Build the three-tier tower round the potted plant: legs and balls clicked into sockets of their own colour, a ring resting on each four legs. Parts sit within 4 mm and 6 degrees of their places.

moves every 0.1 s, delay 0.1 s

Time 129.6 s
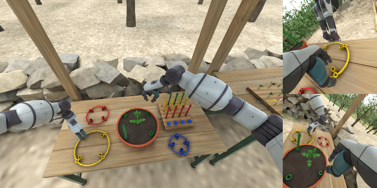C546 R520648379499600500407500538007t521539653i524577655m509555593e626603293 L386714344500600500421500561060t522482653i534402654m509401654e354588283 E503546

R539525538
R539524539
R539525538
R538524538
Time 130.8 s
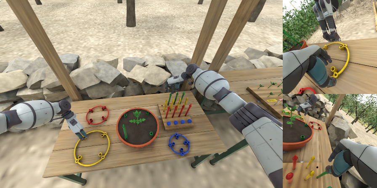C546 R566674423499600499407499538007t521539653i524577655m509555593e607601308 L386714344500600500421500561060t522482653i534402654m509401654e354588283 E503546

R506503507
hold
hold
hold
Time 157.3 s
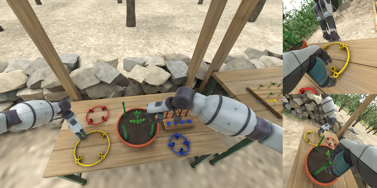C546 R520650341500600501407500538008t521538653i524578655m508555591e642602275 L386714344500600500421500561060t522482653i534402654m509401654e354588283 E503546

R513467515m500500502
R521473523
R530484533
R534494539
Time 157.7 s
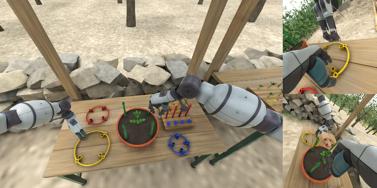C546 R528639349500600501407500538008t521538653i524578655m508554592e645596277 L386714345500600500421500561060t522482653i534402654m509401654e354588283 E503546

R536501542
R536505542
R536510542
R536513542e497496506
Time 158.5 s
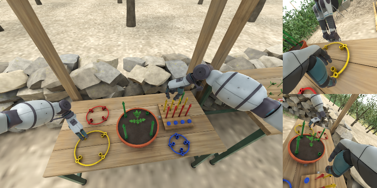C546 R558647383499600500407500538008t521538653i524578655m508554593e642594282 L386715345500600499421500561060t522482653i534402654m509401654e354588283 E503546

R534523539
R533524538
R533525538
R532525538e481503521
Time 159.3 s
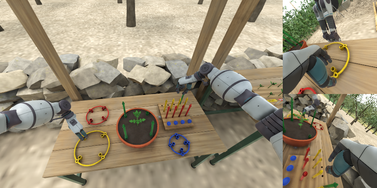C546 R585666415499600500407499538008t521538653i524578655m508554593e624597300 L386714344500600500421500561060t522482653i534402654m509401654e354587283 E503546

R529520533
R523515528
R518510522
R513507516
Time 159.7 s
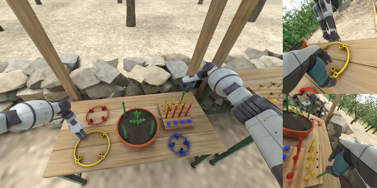C546 R596673426498600500407499538008t521538653i524578655m508554593e605592314 L386714344500600500421500561060t522482653i534402654m509401654e354588283 E503546

R507504509
hold
R501500502
hold
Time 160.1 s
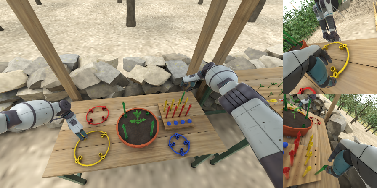C546 R598675428499600500407500538008t521538653i524578655m508554593e598588320 L386715344500600499421500561060t522482653i534402654m509401654e354588283 E503546

hold
R500501500
hold
hold
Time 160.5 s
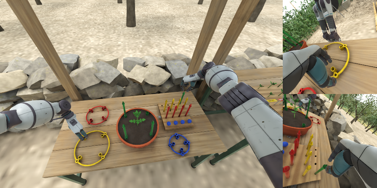C546 R598675428500600500407500538008t521538653i524578655m508554593e597588320 L386714344500600499421500561060t522482653i534402654m509401654e354588283 E503546

hold
R500497495
R500493488
R502489478
R502485472e554513459
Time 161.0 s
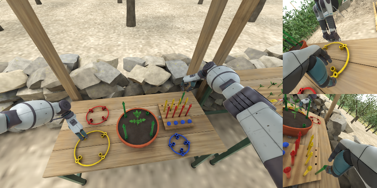C546 R598673425501600500407501538008t521538653i524578655m508554593e611593311 L386715344500600499421500561060t522482653i534402654m509401654e354588283 E503546

R502482466e553507458
R501477458e554503453
R500473450e554500448
R501470446e551495448
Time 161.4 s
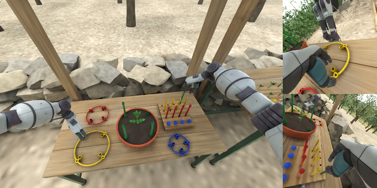C546 R598664411501600501407501538008t521538653i524578655m508554593e633595292 L386715344500600499421500561060t522482653i534402654m509401654e354588283 E503546

R501470446e546490451
R502470446
R501470447
R501470447
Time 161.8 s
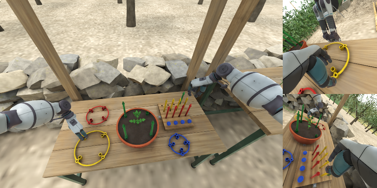C546 R598652389501600501408501538008t521538653i524578655m508554593e650590272 L386715344500600499421500561060t522482653i534402654m509401654e354588283 E503546

R501470447
R502470446
R502470448e526470457
R502473452e523469461
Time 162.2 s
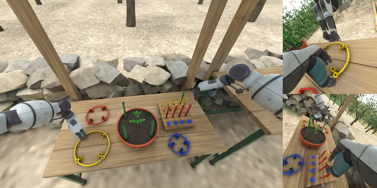C546 R599640368501600501408500538008t521538653i524578655m508554593e662580254 L386714344500600499421500561060t522482653i534402654m509401654e354588283 E503546

R501477459
R501485471
R501489483
R500495493
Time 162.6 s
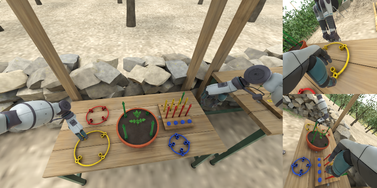C546 R599631353501600501407500538008t521538653i524578655m508554593e668571243 L386714344500600500421500561060t522482653i534402654m509401654e354587283 E503546

R500499498
hold
hold
hold
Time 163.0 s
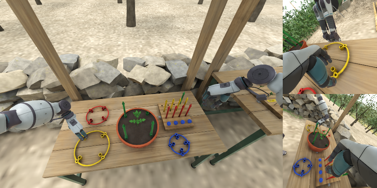C546 R599631352500600500407500538008t521538653i524578655m508554593e668571243 L386714344500600499421500561060t522482653i534402654m509401654e354588283 E503546

R499500500
R497499501500499500500
R494499502e496511504
R493498503500498500500e494518504
R493498503500498500500e493523504
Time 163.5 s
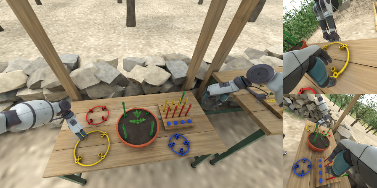C546 R598630353500600500407500537008t521538653i524578655m508554593e667575244 L386714344500600500421500561060t522482653i534402654m509401654e354588283 E503546

R494498503501498500500e492526504
R495499502e490529503
Re489530501
R501499500e488530499
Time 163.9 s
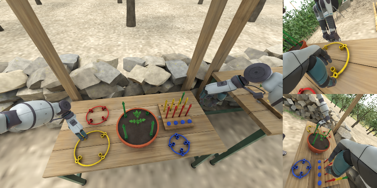C546 R595629354500600501406499535008t521538653i524578655m508554593e663586245 L386714344500600500421500561060t522482653i534402654m509401654e354587283 E503546

R504502498499501500500e488530497
R506501498499502500500e489527496
R507502497499502499500e491523495
R507504496499502499500e492519495
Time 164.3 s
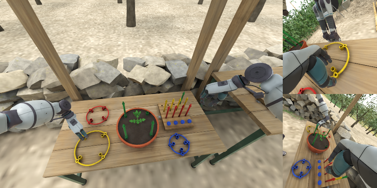C546 R597630353499600501407499536008t521538653i524578655m508554593e659597243 L386715345500600500421500561060t522482653i534402654m509401654e354588283 E503546

R506501497e495513496
R503501499500501500500e497507498
R501501499e499503499
hold
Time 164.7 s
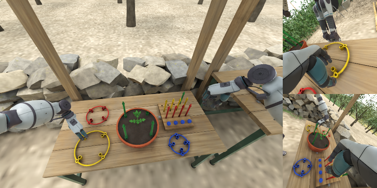C546 R599631352500600500408500538008t521538653i524578655m508554593e657601242 L386715344500600499421500561060t522482653i534402654m509401654e354588283 E503546

hold
R500501500
hold
hold
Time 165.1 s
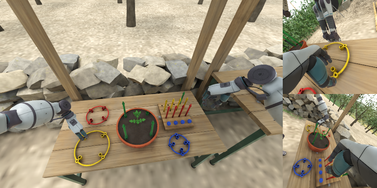C546 R599631352500600500408500538008t521538653i524578655m508554593e657601242 L386715344500600500421500561060t522482653i534402654m509401654e354588283 E503546

R500502504
R499506510
R499513521
R499519533
R499524544
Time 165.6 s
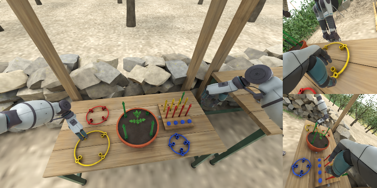C546 R599634358500600500408500538008t521538653i524578655m508554593e653605249 L386714345500600500421500561060t522482653i534402654m509401654e354588283 E503546

R498528550
R498530552
R498530553
R498529553
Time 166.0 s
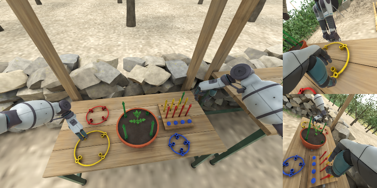C546 R599646377499600499408499538008t521538653i524578655m508554593e641611266 L386715344500600499421500561060t522482653i534402654m509401654e354588283 E503546

R498529553
R498530552
R499530553
R499530553
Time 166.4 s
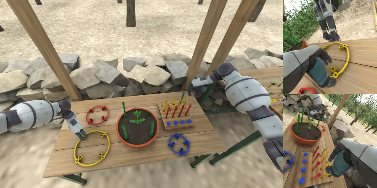C546 R598658399499600499407499538008t521538653i524578655m508554593e626611286 L386714344500600500421500561060t522482653i534402654m509401654e354588283 E503546

R499529553
R499526547
R499521539
R500517532
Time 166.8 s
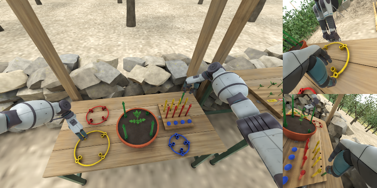C546 R597669419498600499407499538008t521538653i524578655m508554593e609603306 L386715344500600499421500561060t522482653i534402654m509401654e354588283 E503546

R501513525
R501509518501501498500
R501505509
hold
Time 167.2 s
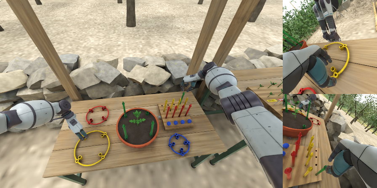C546 R597674428499600499408499538008t521538653i524578655m508554593e596591319 L386715344500600500421500561060t522482653i534402654m509401654e354588283 E503546

R502501500
hold
hold
hold
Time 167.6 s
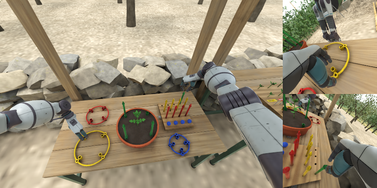C546 R597674428500600500408500539008t521538653i524578655m508554593e596592319 L386714344500600500421500561060t522482653i534402654m509401654e354588283 E503546

hold
hold
hold
R500501500500502500500
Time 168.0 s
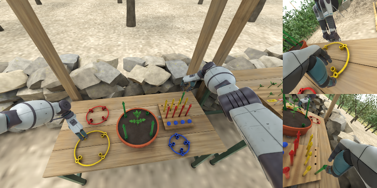C546 R597674428500600500408500539008t521538653i524578655m508554593e597592319 L386715344500600500421500561060t522482653i534402654m509401654e354588283 E503546

R500502501500504500500
R500504500500508500500
R499504500501511500500
R500509499500511500500
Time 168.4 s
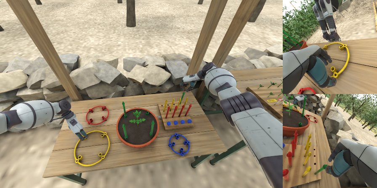C546 R597676428501600500412501548008t521538653i524578655m508554593e601599313 L386715344500600499421500561060t522482653i534402654m509401654e354588283 E503546

R500510500500509501500
R499512501501505501500
R499515500501502500500
R500510499
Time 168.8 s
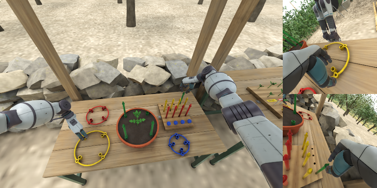C546 R597681428500600500417500555008t521538653i524578655m508554593e602603311 L386715344500600499421500561060t522482653i534402654m509401654e354588283 E503546

R500503500
hold
Rt500501500i500499500
Rt500504500i500495500
